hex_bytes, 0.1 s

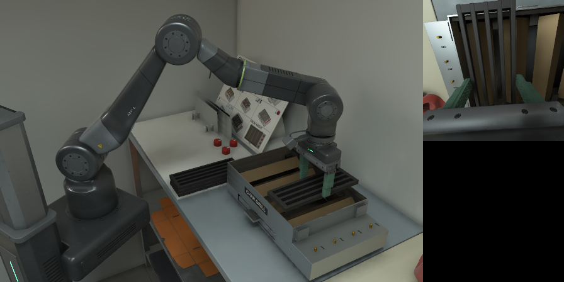R 258 575 805, 2 100 1, -44 0 90, 80. Base. Camera 1603, -1 48 87, 100 2 0

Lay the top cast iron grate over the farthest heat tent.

7DE7AC83E8008008005DB800800800
